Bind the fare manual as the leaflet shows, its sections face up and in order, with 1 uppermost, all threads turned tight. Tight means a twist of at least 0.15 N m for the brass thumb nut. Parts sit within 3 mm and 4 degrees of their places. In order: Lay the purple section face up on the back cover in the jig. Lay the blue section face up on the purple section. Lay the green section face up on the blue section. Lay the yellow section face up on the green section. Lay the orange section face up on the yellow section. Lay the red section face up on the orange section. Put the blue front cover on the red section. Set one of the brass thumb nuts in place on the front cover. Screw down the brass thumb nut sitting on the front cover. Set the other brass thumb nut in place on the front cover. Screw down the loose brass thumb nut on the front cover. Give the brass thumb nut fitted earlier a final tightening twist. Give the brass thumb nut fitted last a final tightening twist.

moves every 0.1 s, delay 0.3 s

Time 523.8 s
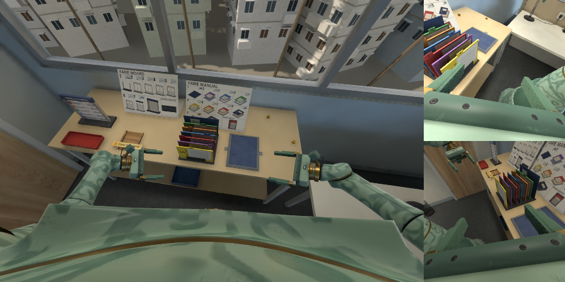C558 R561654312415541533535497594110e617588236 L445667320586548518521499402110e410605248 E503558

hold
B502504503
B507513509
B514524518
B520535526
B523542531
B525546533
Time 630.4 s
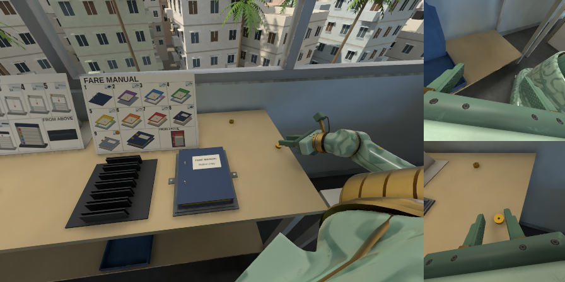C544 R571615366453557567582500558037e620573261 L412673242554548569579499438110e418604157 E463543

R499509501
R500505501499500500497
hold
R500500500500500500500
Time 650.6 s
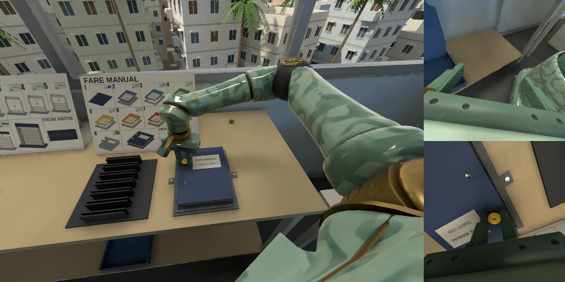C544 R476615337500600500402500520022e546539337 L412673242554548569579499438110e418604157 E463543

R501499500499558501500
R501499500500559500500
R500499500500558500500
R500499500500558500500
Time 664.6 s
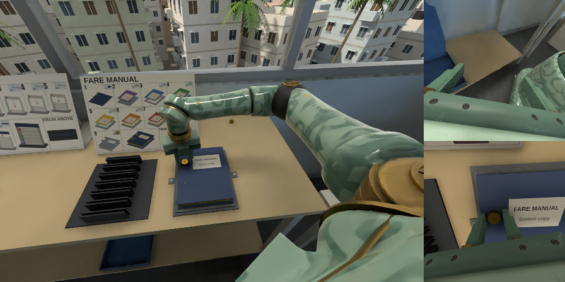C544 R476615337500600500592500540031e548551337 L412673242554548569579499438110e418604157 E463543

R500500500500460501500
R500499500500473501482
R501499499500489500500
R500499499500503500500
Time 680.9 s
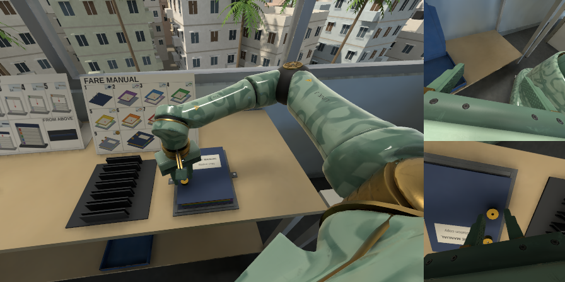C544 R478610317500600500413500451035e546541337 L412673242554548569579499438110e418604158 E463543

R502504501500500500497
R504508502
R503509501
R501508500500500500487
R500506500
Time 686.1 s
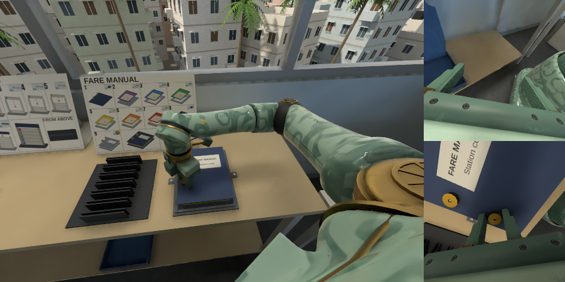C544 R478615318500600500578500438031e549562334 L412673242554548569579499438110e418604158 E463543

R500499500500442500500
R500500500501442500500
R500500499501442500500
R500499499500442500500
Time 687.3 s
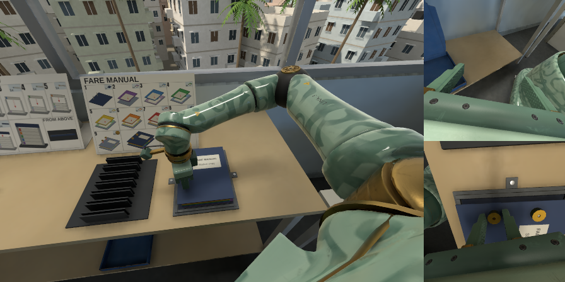C544 R478615318500600500460500592031e546543337 L412673242554548569579499438110e418604158 E463543

R500499499500442500500
R500499500500444501500
R500500500500457501500
R501500500501473500488
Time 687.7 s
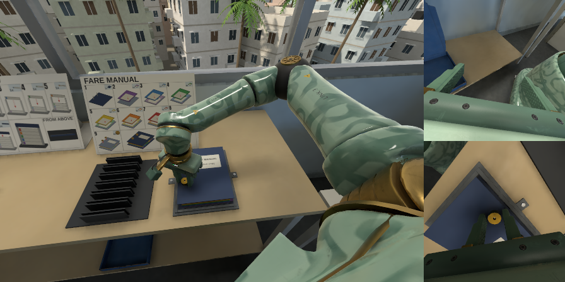C544 R479615317500600500404500527031e545538337 L412673242554548569579499438110e418604158 E463543

R500499500500492500500
R500499500500510500500
R500500500500532500500
R500500500500550500500
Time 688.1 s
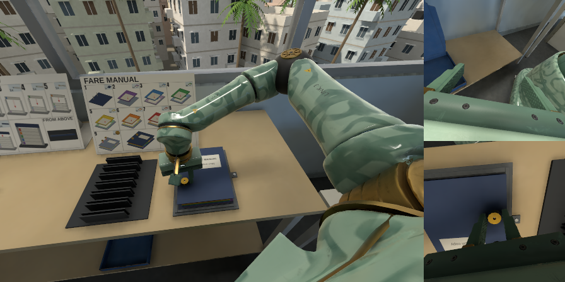C544 R479615318500600500404500472022e544534337 L412673242554548569579499438110e418604158 E463543

R500500500499557500500
R500500500499558500500
R500500500500558500500
R500500500500559500500
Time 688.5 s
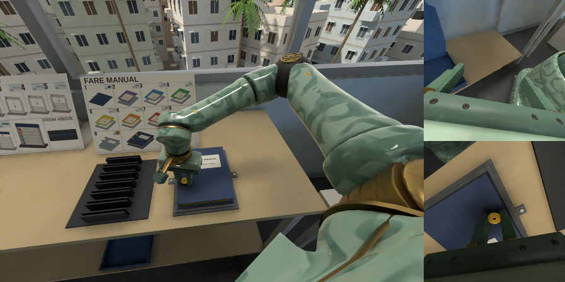C544 R478615318500600500404500526022e544537337 L412673242554548569579499438110e418604158 E463543

R500500500500559500500
R500499500500558501500
R500499500500558501500
R500499500499558500500
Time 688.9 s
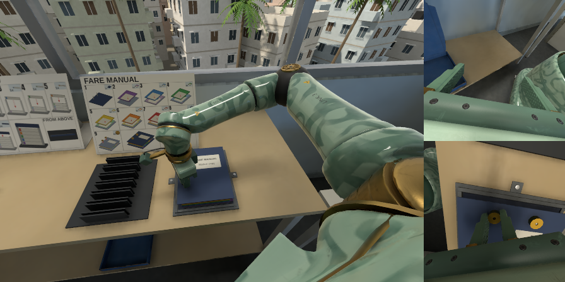C544 R478615317501600500460500592022e546542337 L412673242554548569579499438110e418604158 E463543

R500500500499557500500
R500500501500558500500
R501500501500558500500
R501500501500558501500
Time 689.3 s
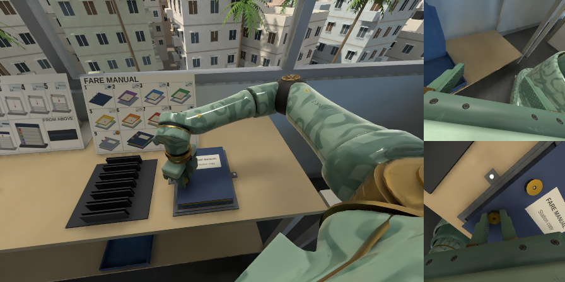C544 R478615317500600500545500589022e547548337 L412673242554548569579499438110e418604158 E463543

R501500501500559500500
R501500501500558500500
R501500501500558500500
R501500501500558500500
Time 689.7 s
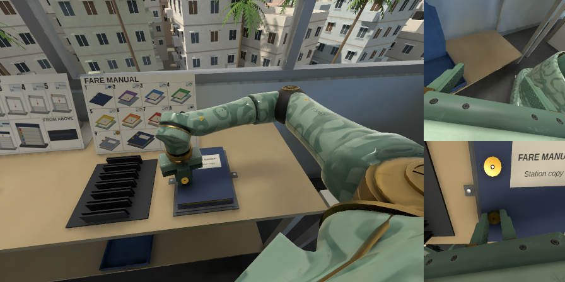C544 R479615317500600500598500521022e549555336 L412673242554548569579499438110e418604158 E463543

R501500501500558500500
R501500501500556500500
R501500501500544500500
R501500501500528500500
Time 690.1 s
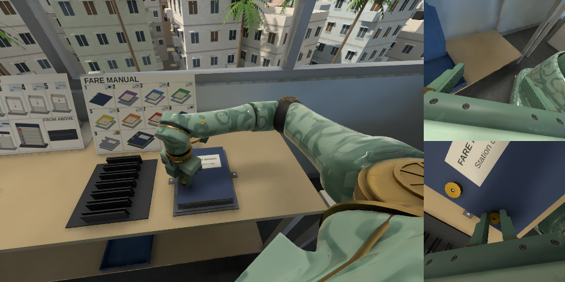C544 R478615317500600500579500438022e549561335 L412673242554548569579499438110e418604158 E463543

R501500501500514500500
hold
hold
R501500500500500500500
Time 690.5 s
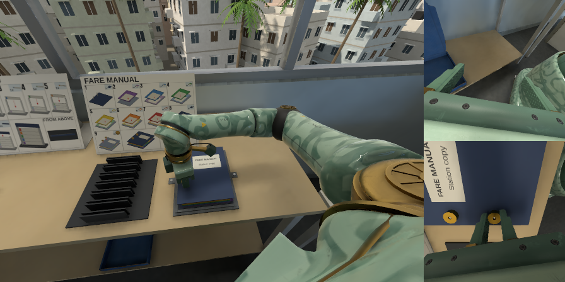C543 R478615317500600500532500405022e549566333 L412673242554548569579499438110e418604158 E463543

hold
hold
hold
R500500500500500500500
hold
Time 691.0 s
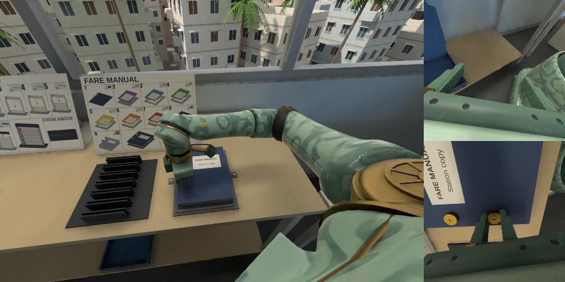C544 R478615317500600500530500405022e549567333 L412673242554548569579499438110e418604158 E463543

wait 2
R501500500500498500509
R501500500500493500500
R501500501500484500500
R500499500500467500500
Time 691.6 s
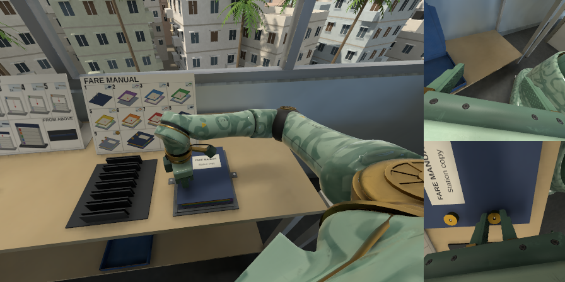C544 R478615317500600500530500405022e549567333 L412673242554548569579499438110e418604158 E463543

R500499500501450500500
R500499500501443500500
R501499499500442500500
R501500499500442500500
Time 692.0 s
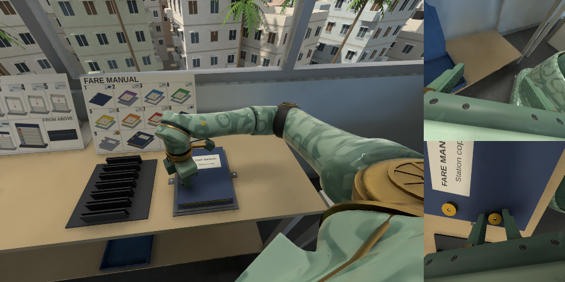C544 R478615317500600500554500416031e549565334 L412673242554548569579499438110e418604158 E463543

R500500500501442500500
R500499500501442500500
R500499499500443500500
R500499499500442500500
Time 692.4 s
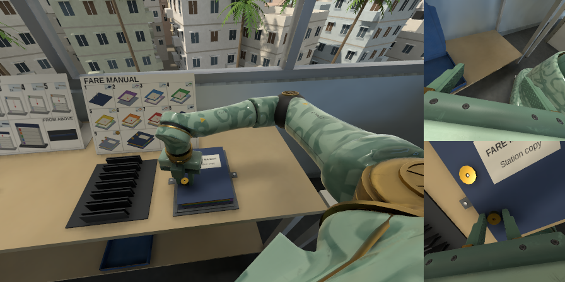C544 R479615317500600500600500499031e549558335 L412673242554548569579499438110e418604158 E463543

R500499500500442500500
R500499500500443500500
R500500500501442500500
R500500499501442500500
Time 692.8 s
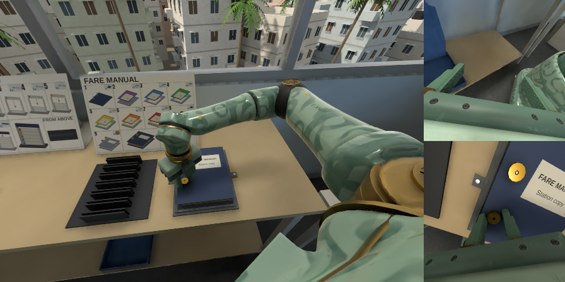C544 R479615317500600500564500577031e548551337 L412673242554548569579499438110e418604158 E463543

R500499499500442500500
R500499500500442500500
R500499500500443500500
R500499500500442500500
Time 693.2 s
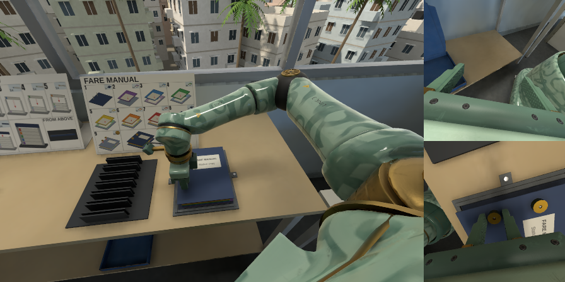C544 R478615317500600501481499598031e547545337 L412673242554548569579499438110e418604158 E463543

R500499499500442500500
R500500499500442500500
R500500500500444500500
R501499500500457500500
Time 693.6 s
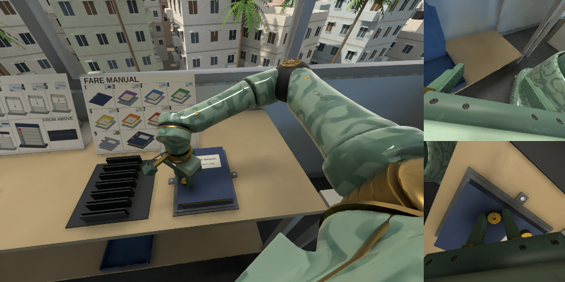C544 R478615318500600500412500547031e545540337 L412673242554548569579499438110e418604158 E463543

R501499500500473500488
R500499499500492500500
R500500500500510500500
R500500500500531500500
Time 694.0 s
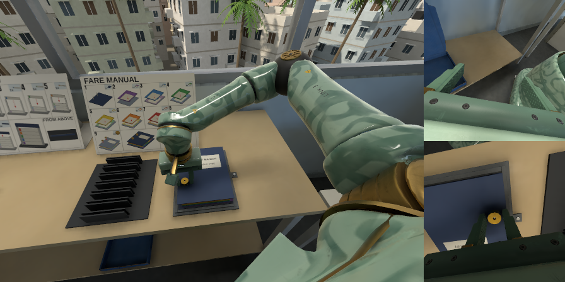C544 R479615318500600500403500477031e544535337 L412673242554548569579499438110e418604158 E463543

R500500500500550500500
R500500500500557500500
R500500500500558500500
R500500500499558500500
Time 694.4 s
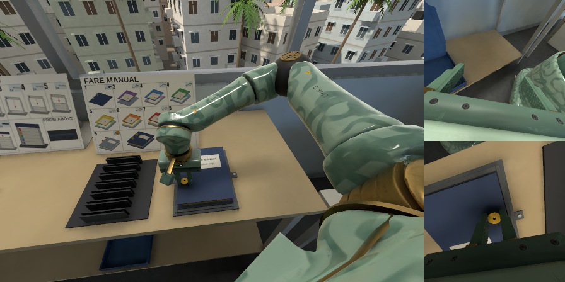C544 R478615318500600500400500504022e544536337 L412673242554548569579499438110e418604158 E463543

R500500500499558501500
R500500500500559501500
R500500500500558500500
R500500500500558500500
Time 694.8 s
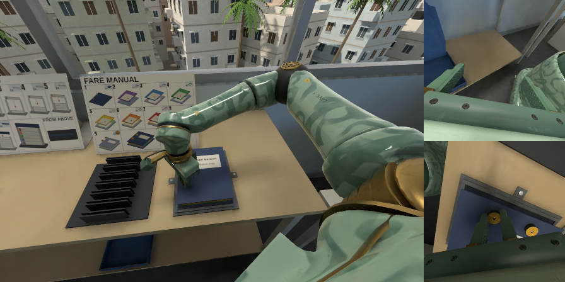C544 R478615318500600500440500580022e545541337 L412673242554548569579499438110e418604158 E463543

R501500500500558500500
R501500500499558500500
R501500500499558500500
R501500501500558500500
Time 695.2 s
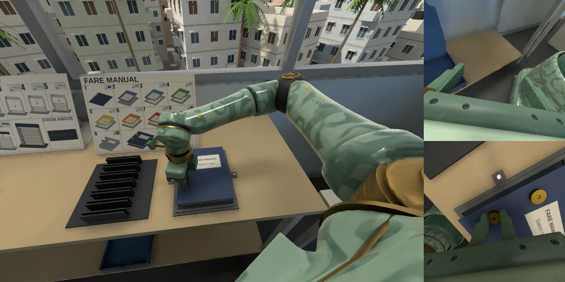C544 R478615317500600500525500597022e547547337 L412673242554548569579499438110e418604158 E463543

R501500501500558500500
R501500501500558500500
R501500501500558500500
R501500501500558500500
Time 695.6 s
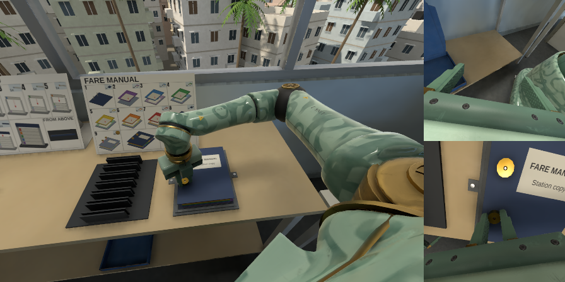C544 R479615317500600500591500542022e548553336 L412673242554548569579499438110e418604158 E463543

R501500501500558500500
R501500501500558500500
R501500501500556500500
R501500501500543500500
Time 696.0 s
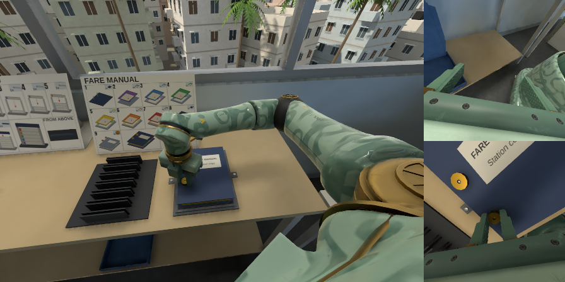C544 R478615317500600500590500457022e549560335 L412673242554548569579499438110e418604158 E463543

R501500501500528500500
R501500501500514500500
hold
hold
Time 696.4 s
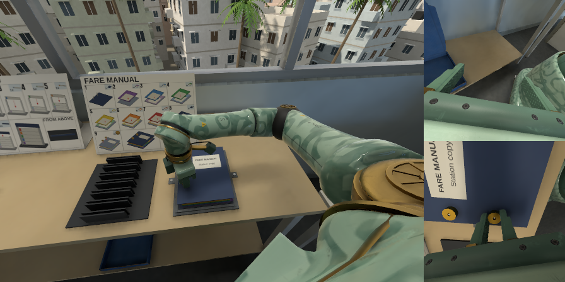C544 R478615317500600500538500408022e549566333 L412673242554548569579499438110e418604158 E463543

R501500500500500500500
hold
hold
hold
R500500500500500500500
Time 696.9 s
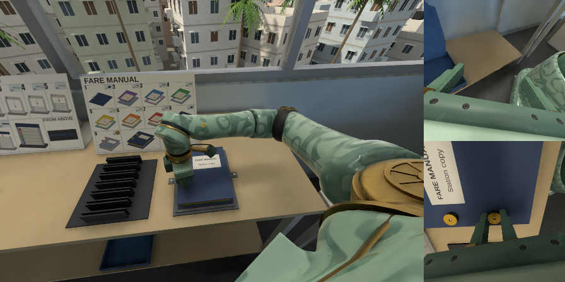C544 R478615317500600500530500405022e549567333 L412673242554548569579499438110e418604158 E463543

hold
hold
hold
R500500500500500500500
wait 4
R501500500500493500509
R501500501500484500500
R501500501501467500500
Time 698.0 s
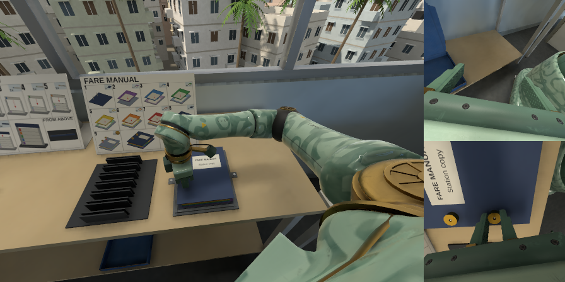C544 R478615317500600500530500404022e549567333 L412673242554548569579499438110e418604158 E463543

R500499500501450500500
R500499499500443500500
R500499500500442500500
R501499500500442500500
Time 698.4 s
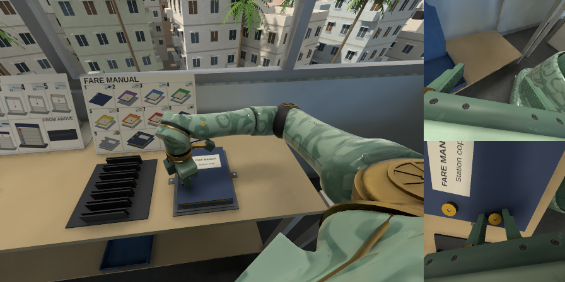C544 R478615317500600500563500422031e549565333 L412673242554548569579499438110e418604158 E463543

R500499500501442500500
R500500499501442500500
R500500499500442500500
R500499500500442500500
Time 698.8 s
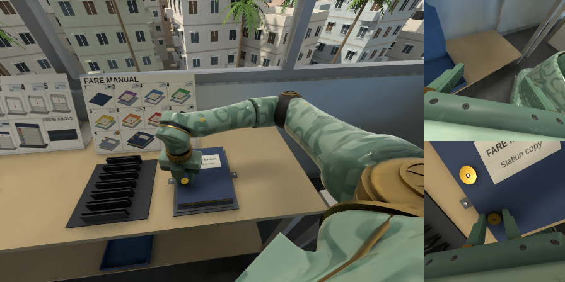C544 R479615318500600500600500499031e549558335 L412673242554548569579499438110e418604158 E463543

R500499500500442500500
R500499499500442500500
R500499499500442500500
R500499499500443500500
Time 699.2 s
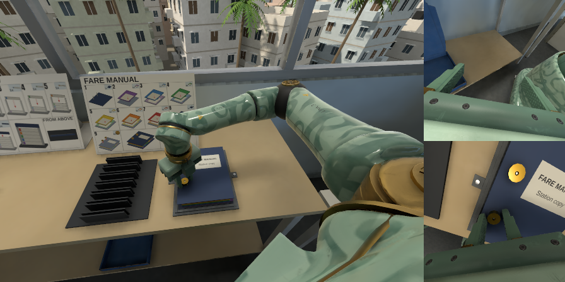C544 R478615318500600500564500577031e548551337 L412673242554548569579499438110e418604158 E463543

R500500500500442500500
R501500500500442501500
R501499500500442501500
R500499499501443500500
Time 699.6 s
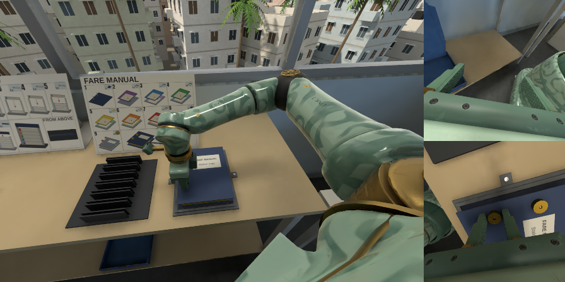C544 R478615317500600500481500598031e546545337 L412673242554548569579499438110e418604158 E463543

R500499499501442500500
R500499500500442500500
R500500500500445500500
R500500500500457500500
